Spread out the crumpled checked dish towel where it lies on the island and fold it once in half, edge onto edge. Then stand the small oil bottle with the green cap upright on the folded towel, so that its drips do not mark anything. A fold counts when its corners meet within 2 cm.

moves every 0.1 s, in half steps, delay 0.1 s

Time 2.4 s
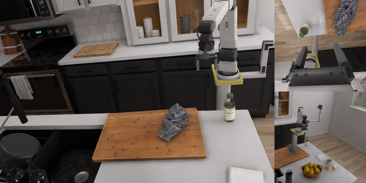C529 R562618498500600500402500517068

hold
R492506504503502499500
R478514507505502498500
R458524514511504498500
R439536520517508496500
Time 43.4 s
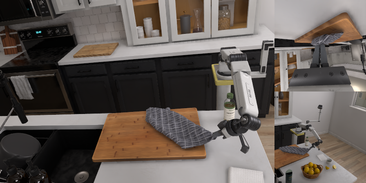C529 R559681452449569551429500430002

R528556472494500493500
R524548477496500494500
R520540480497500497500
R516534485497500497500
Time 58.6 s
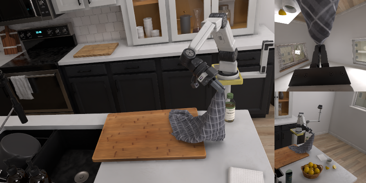C529 R565612446560550437572499569003

R502394501475496476500
R504404500480496480500
R504410500483496483500
R504412500486496486500
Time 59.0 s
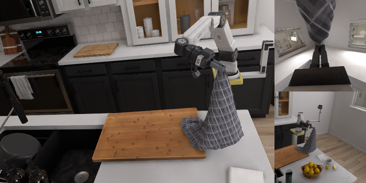C529 R565592447568529433570500571003

R506414496488496487500
R508416495489496485500
R510416495487496484500
R508414496486496486500
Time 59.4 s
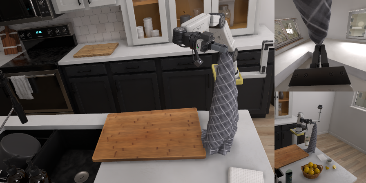C529 R567573446572515433568499573003

R508414496488494487500
R508418496488496487500
R499434502491496490500
R489458511494496493500
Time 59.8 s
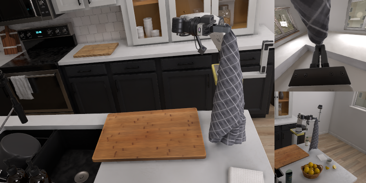C529 R569553446576501434566500576003

R475502523502498501500
R465540532507500509500
R460558534508500512500
R457562535510500512500
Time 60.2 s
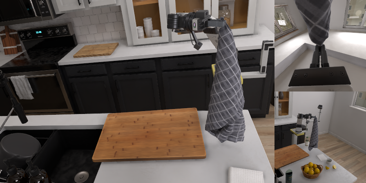C529 R563556451576504435565500576003

R454566538512500513500
R449568545513500516500
R441572549513500518500
R437576553515500518500
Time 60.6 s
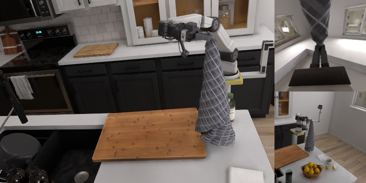C529 R552570459575518436565500576003

R435578555517500517500
R435576555517498517500
R435578553515498518500
R437578553515500518500
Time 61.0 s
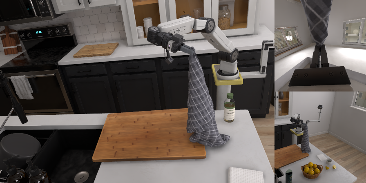C529 R538586471572534440564500577003

R437580553516500519500
R438582552516500519500
R441584550516500519500
R441586549516500519500
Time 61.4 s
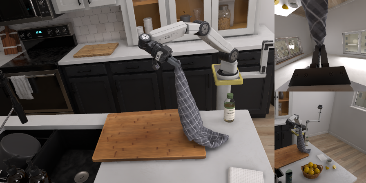C529 R526601481567548443565500576003

R441586549516500519500
R441586549515500518500
R443584549515500518500
R441584550516500519500
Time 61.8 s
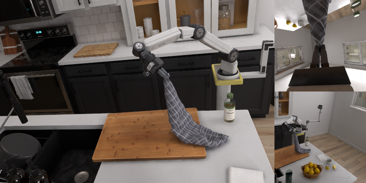C529 R514620492559563450565500576003

R441586550516500519500
R441586549516500519500
R444582547516500519500
R446578546515500518500
